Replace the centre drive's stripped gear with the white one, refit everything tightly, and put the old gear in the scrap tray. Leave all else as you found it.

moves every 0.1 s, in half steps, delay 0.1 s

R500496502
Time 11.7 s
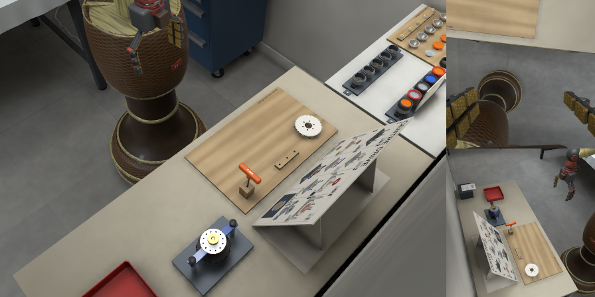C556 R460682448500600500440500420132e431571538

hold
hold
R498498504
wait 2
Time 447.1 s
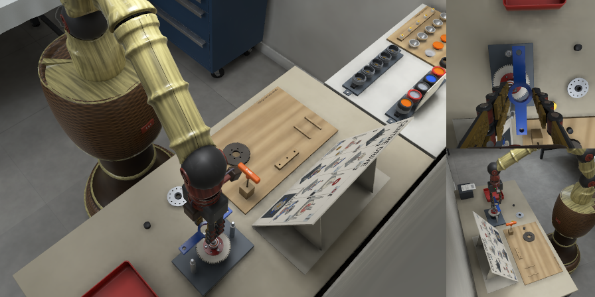C556 R497718341499600501430499571040e446601418

R513534494
R502524501
R498510503
hold
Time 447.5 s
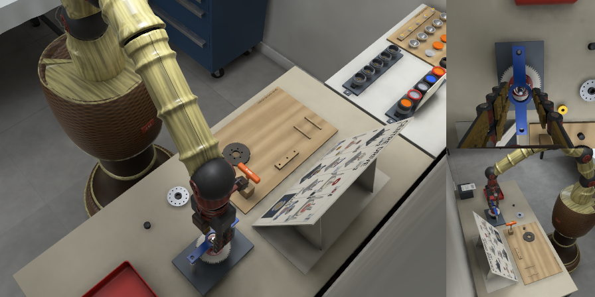C556 R499724340500600500429500570040e448604416

R499498502
hold
hold
hold
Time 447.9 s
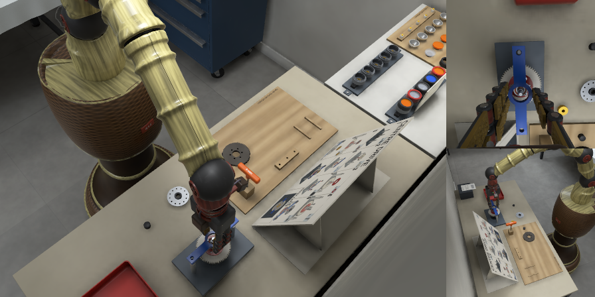C556 R499724339500600500429500570040e448604416

hold
R500498504
R500502504
R500506504
R498508503
R499508502
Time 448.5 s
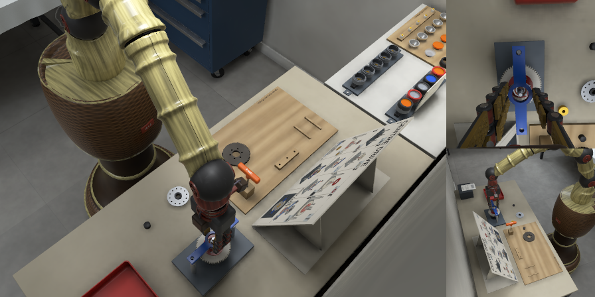C556 R499726340500600500429500570040e448605416

R499508502
R500508504
R500508504
R500508504
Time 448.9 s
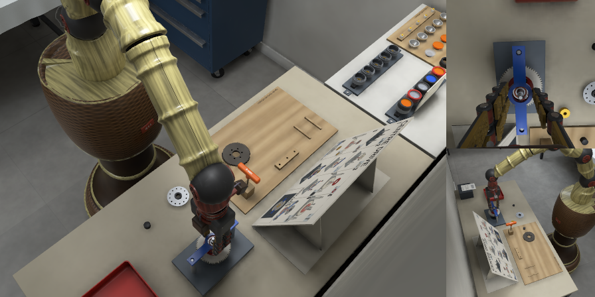C556 R499728340500600500429500570040e449606415

R501508503
R501506503
R501502503
hold
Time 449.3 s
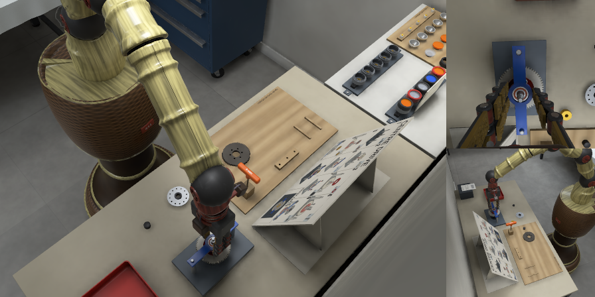C556 R499730340500600500429500570040e449607415

R500496504500500500500
hold
hold
R500498504
R500500504500500500513
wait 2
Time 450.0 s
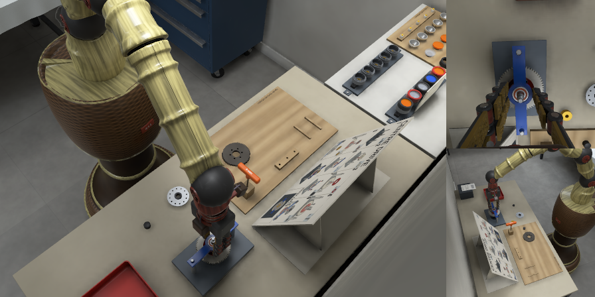C556 R499731340500600500429500570040e449607415

hold
R499496502
hold
R499490502
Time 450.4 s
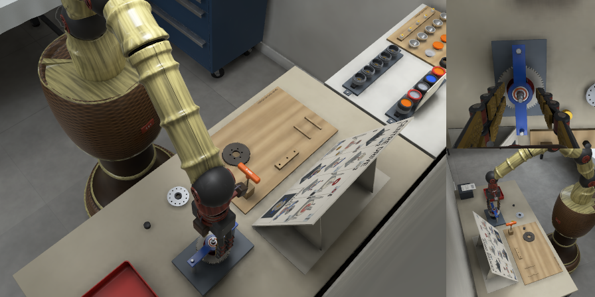C556 R499731340500600500429500570053e449607414

R499476502
R498456503
R499432506
R499416516500500500479
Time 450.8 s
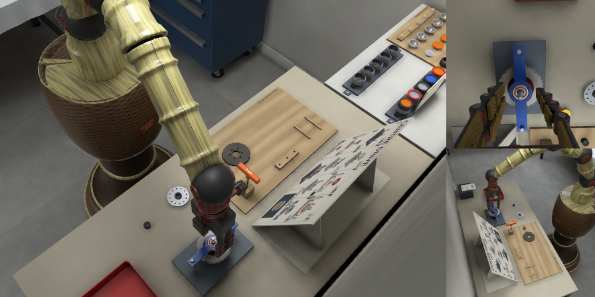C556 R499727340500600500429500570053e448605416

R501412540
R501416567
R503422586
R502430595
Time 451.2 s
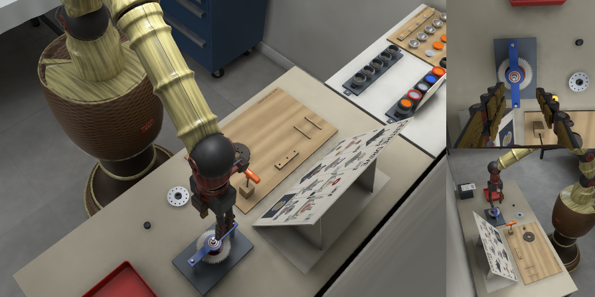C556 R499711347500600499429501570053e445596425

R501440602502502501500
R502456607
R502480611
R502506611
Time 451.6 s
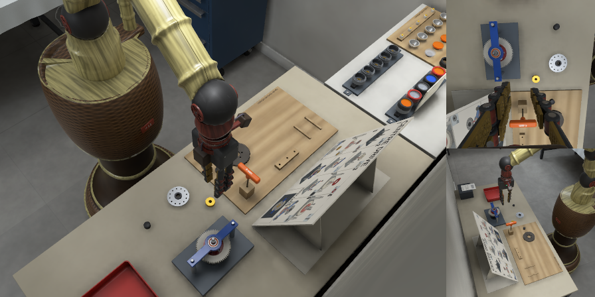C556 R500699367500600499429501571031e439584440

R501530609
R501550602
R499566589
R498574576503502499500
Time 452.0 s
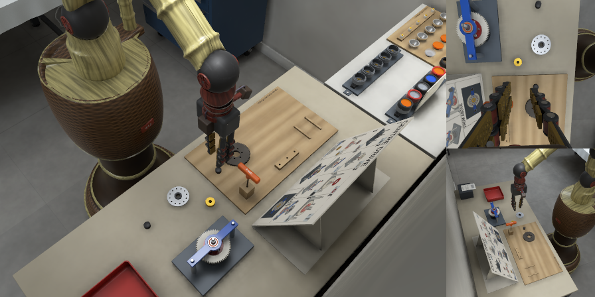C556 R500705389500600499429501571032e437581451

R498576560
R497572543
R498570529
R496570521
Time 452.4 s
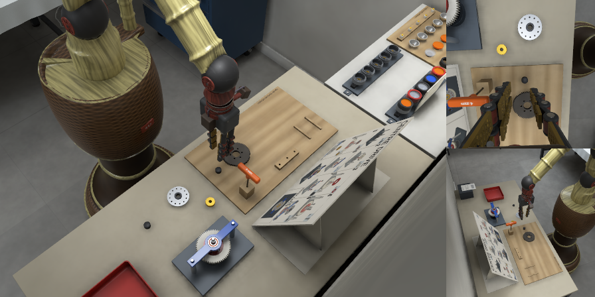C556 R501722402499600500430500571032e442584452

R496570514
R499568506
R498566503
R497556501
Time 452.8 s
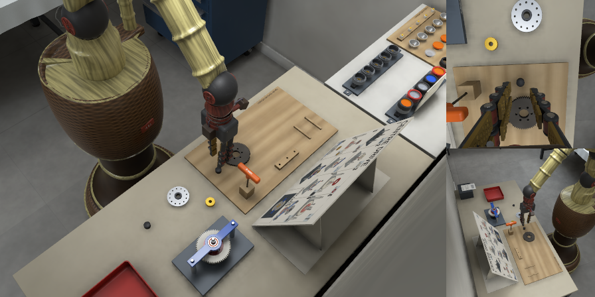C556 R501735404499600500430499572032e447589448

R494540501
R497524501
hold
R497500501
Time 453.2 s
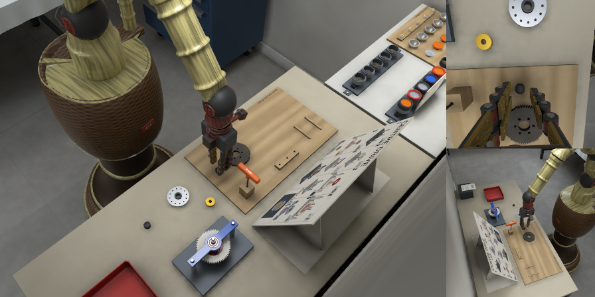C556 R501745404500600500430500572032e451594445

hold
hold
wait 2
R497498498
hold
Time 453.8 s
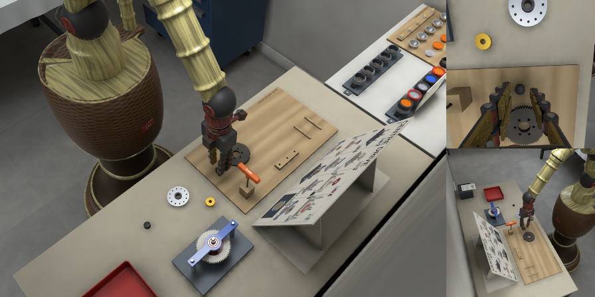C556 R501745404500600500430500572032e451594445

hold
hold
R497508498
R497518498
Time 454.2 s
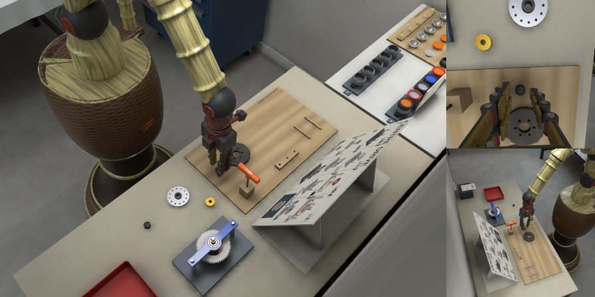C556 R501745404500600500430500572032e451594445

R497522501
R498516499
R497508501
hold
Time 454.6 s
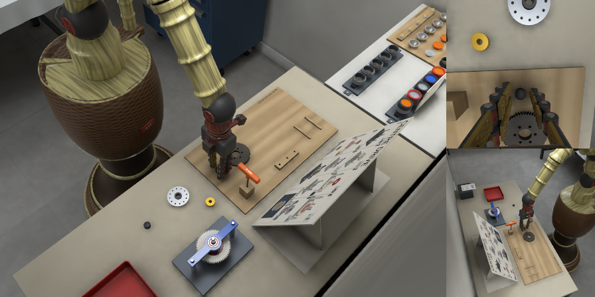C556 R500750404500600500430500572032e453596443

hold
R498496499500500500468
hold
hold
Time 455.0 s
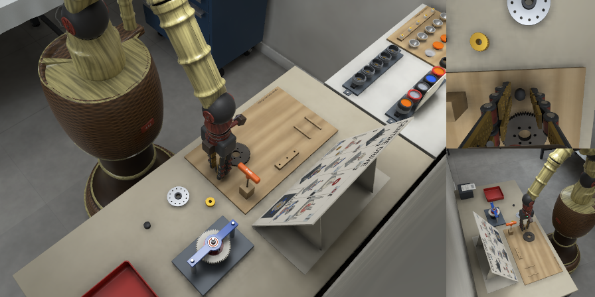C556 R500750404500600500430500572032e453597443

hold
hold
hold
hold
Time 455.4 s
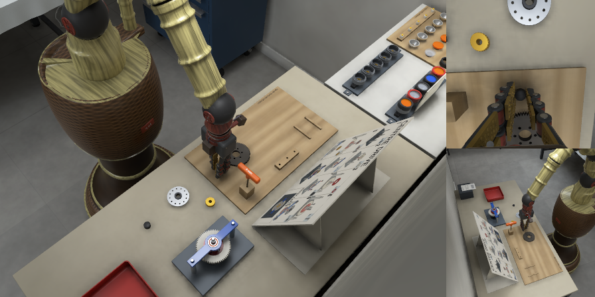C556 R501750404499600500430500572018e453597443

hold
hold
hold
hold
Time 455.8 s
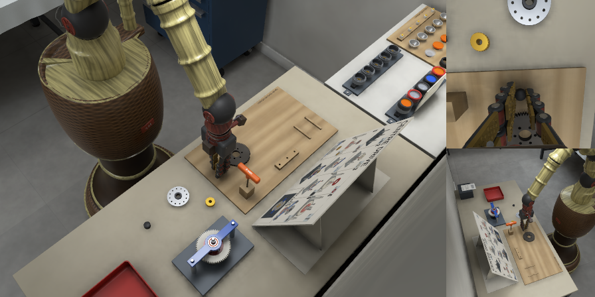C556 R501750404499600500430500572017e453597443

hold
R497482501
R497464501
R498438499
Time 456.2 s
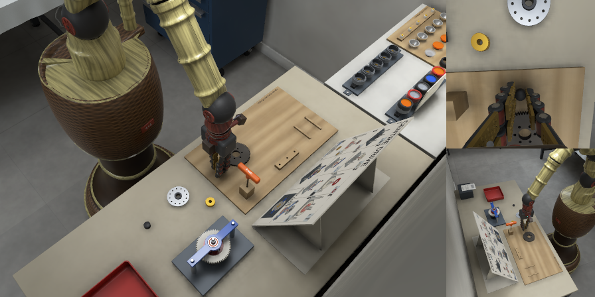C556 R501748404500600500430500572017e453596443

R497424501
R498412496500500500500
R496410491
R495414478
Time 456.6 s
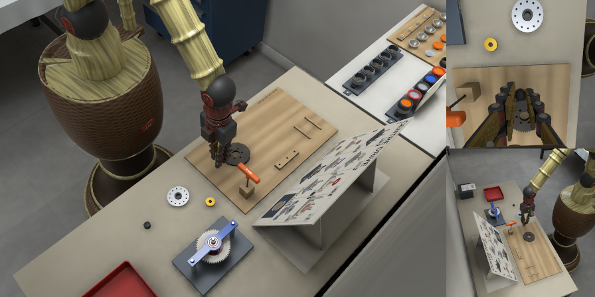C556 R500733404500600499430501571017e446589448

R492420463
R489434437
R486448416
R481470401
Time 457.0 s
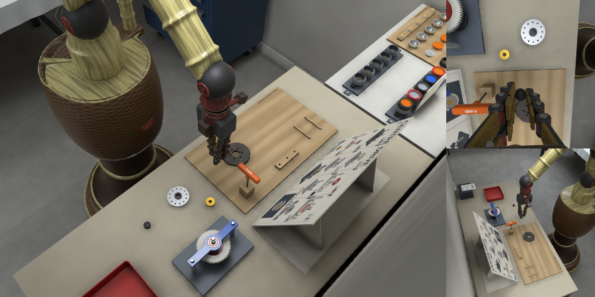C556 R499718395500600500430500571017e440584450

R479484393
R482496392
R490498393497498501500
R517498400
